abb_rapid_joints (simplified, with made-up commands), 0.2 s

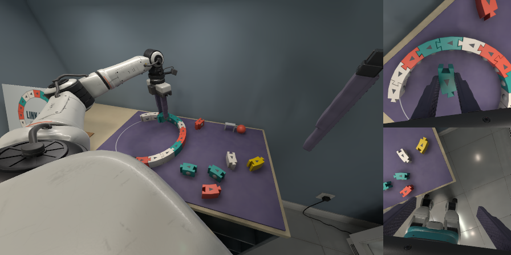R joints 135 18 -98 90 -47 97 -108, 371 -42 336, 0 0 -100, 0 -100 0, 128. L joints 67 80 -56 82 -95 101 -1, 412 565 115, 0 0 -100, -1 -100 0, 32. Torso joints 390. Base. Head 46 40. Camera 129 61 489, 53 55 -64, 72 -70 0
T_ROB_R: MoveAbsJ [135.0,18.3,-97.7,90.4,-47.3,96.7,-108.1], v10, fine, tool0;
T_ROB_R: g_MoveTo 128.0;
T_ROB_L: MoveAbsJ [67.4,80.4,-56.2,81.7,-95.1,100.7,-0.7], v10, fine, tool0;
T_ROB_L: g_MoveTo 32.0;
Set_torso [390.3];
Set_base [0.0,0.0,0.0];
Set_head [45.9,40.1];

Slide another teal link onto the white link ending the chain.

T_ROB_R: MoveAbsJ [135.0,18.2,-97.8,90.4,-47.3,96.7,-108.1], v10, fine, tool0;
T_ROB_L: MoveAbsJ [66.1,84.4,-55.9,74.9,-95.1,99.7,-12.7], v400, fine, tool0;
T_ROB_L: g_MoveTo 21.0;
